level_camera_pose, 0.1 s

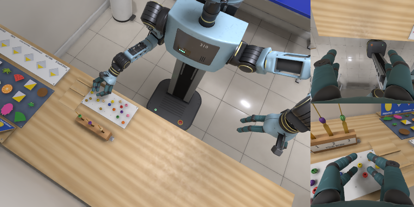R -254 1007 467, -61 54 -58, -68 0 73, 21, tips 19 -19 132, 19 19 131, -19 19 131, -19 -19 131. L 388 622 149, 0 100 0, -89 0 46, 112, tips 19 66 131, 19 -66 131, -19 -66 131, -19 66 131. Base. Camera 1078, 6 93 37, 100 -6 0
R437752367439554442432500573021t500500500i500500500m500500500r500500500 L597656287500600500411500546112t500500500i500500500m500500500r500500500 B500500500

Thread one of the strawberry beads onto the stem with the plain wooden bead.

R436757369438554444433500574021
